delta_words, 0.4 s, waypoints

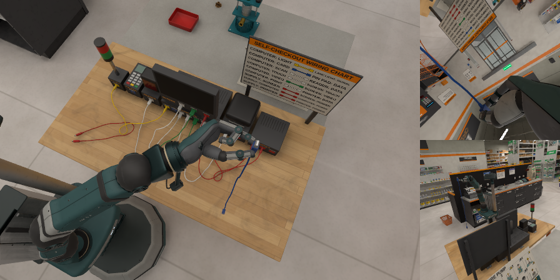R 80 497 170, 95 -15 -28, 28 -1 96, 3, tips 16 33 125, 16 58 126, 6 45 62. Base. Camera 2088, 0 94 35, 100 0 0

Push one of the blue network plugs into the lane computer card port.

R right 0 tipaway 0 close 3t501509498i501490497m500500500 B500500500
